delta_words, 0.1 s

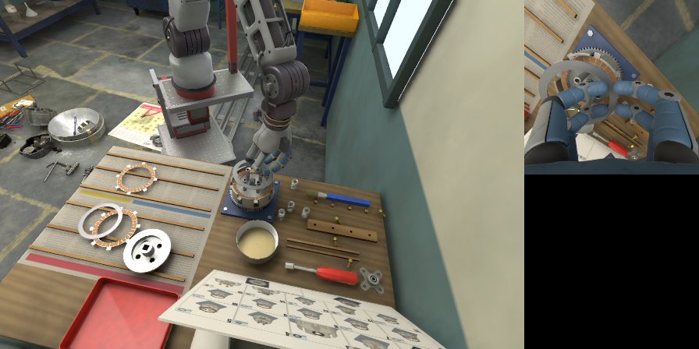R 42 522 451, -7 99 -8, 84 10 54, 6, tips 19 -12 130, 18 10 131, -18 12 130, -18 -13 131. Camera 626, 4 77 64, 100 -5 0

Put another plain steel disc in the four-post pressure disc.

R down 2 close 6t500507496i500491494m500489494r500512493
